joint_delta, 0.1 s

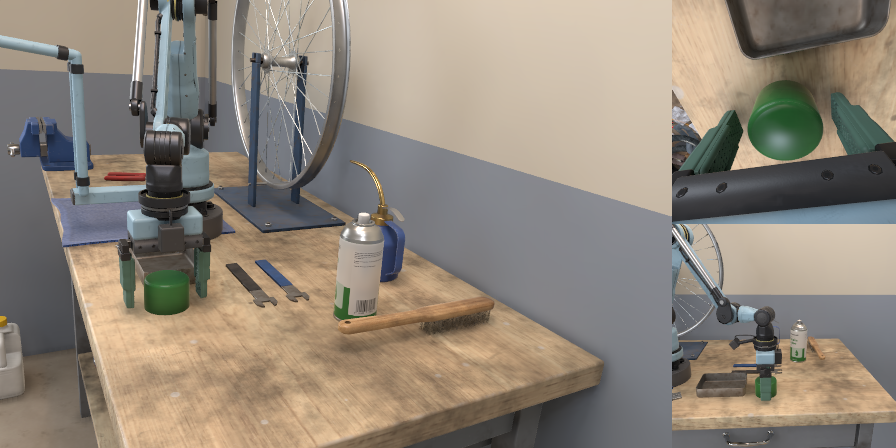R joints 19 24 144 0 90 -19, 329 -111 22, 0 0 -100, 0 100 0, 94. Camera 1128 -293 391, -83 48 -30, 48 87 7

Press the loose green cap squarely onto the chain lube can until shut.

R500500500500500500460
